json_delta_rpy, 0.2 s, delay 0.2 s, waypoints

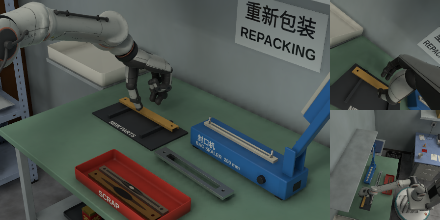R 771 45 66, 1 -2 -100, 97 -23 2, 41, tips 21 35 176, 34 98 178, 9 98 178, -14 57 94, -31 56 84. Base. Camera -336 -787 791, 72 50 -48, 57 -82 0

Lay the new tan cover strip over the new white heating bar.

{"arm": {"position": {"x": -0.8, "y": -0.5, "z": -19.6}, "grip": 0.31, "thumb": {"thumb_x": -0.1, "thumb_y": 0.1, "thumb_z": 0.0}, "index": {"index_x": 0.0, "index_y": 0.1, "index_z": 0.0}, "middle": {"middle_x": 0.0, "middle_y": 0.1, "middle_z": 0.0}, "ring": {"ring_x": 0.0, "ring_y": 0.1, "ring_z": 0.2}, "little": {"little_x": 0.4, "little_y": 0.1, "little_z": -1.0}}, "base": {"forward": -0.2, "left": 0.4, "turn_left": 0.0}}
